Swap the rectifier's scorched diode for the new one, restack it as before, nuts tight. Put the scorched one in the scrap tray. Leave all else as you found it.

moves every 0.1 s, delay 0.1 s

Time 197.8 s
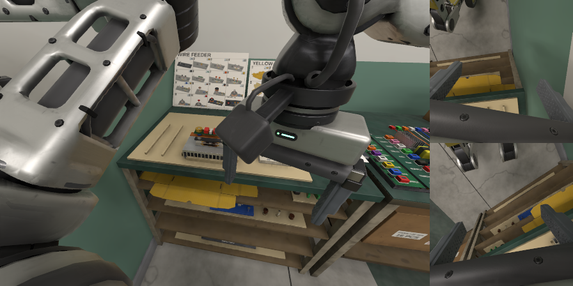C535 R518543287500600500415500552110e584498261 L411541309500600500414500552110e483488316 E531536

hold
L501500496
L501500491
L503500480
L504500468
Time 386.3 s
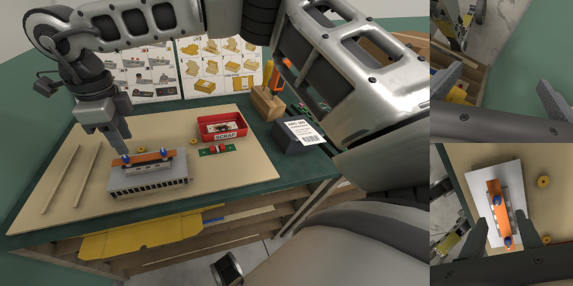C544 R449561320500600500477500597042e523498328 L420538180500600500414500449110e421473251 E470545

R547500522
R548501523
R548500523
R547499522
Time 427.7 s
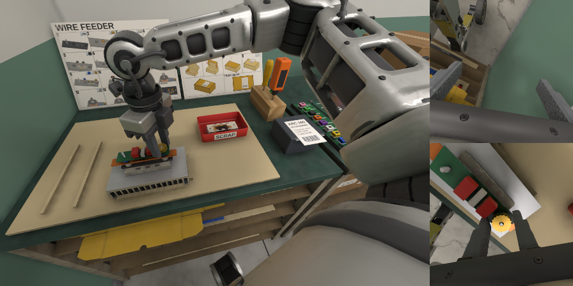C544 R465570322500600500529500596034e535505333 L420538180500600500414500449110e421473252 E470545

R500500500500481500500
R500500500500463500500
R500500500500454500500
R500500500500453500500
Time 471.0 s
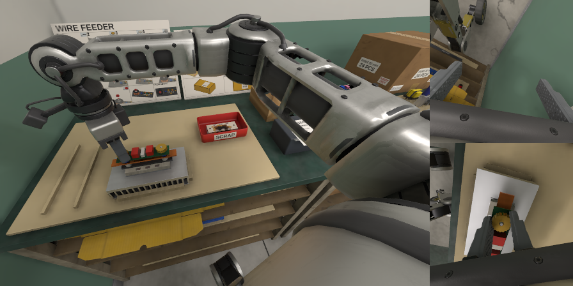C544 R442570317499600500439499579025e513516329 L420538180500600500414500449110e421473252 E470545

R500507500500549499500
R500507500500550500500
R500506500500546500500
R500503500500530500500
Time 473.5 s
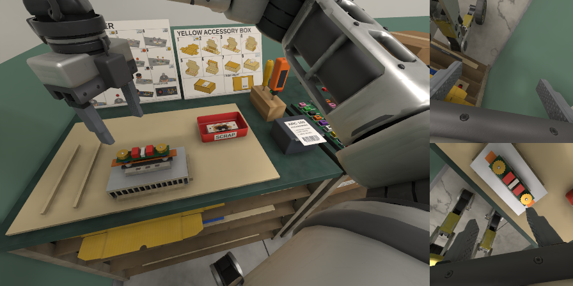C544 R457542310500600500529500596071e525499329 L420538180500600500414500449110e421473251 E470545

hold
hold
hold
hold
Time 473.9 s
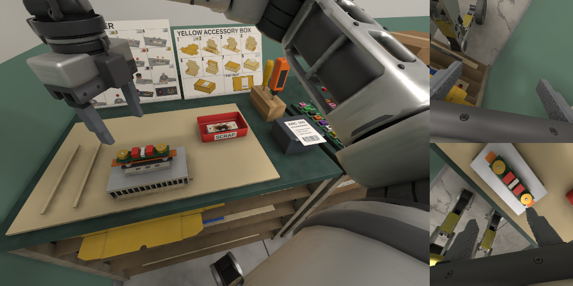C544 R457542310500600500529500596071e525499329 L420538180500600500414500449110e421473251 E470545

hold
hold
hold
hold
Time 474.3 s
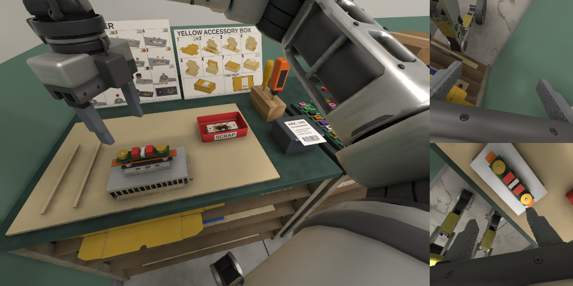C544 R457542310500600500529500596071e525499329 L420538180500600500414500449110e421473251 E470545

done
